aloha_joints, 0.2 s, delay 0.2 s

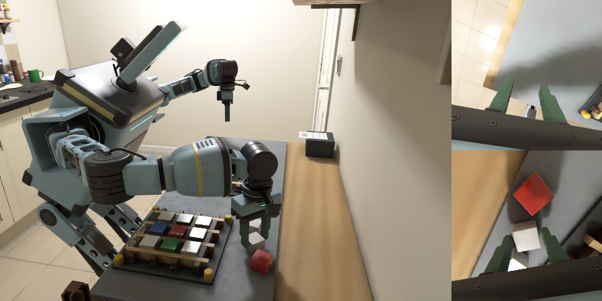R joints 128 43 -94 70 -85 92 -106, 624 -343 906, 0 0 -100, -73 -68 0, 48. L joints 128 71 -74 121 104 -108 -114, 407 342 993, 0 0 -100, 22 -98 0, 43. Torso joints 343. Base. Camera 691 -970 1406, -20 90 -39, 98 22 0
[2.242, 1.235, -1.293, 2.117, 1.819, -1.882, -1.994, 0.39, 2.235, 0.751, -1.647, 1.228, -1.489, 1.599, -1.845, 0.44, 0.343, 0.000, 0.000, 0.000]

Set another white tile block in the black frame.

[2.242, 1.235, -1.293, 2.117, 1.819, -1.882, -1.994, 0.39, 2.240, 0.750, -1.645, 1.227, -1.488, 1.606, -1.845, 0.01, 0.343, 0.000, 0.000, 0.000]
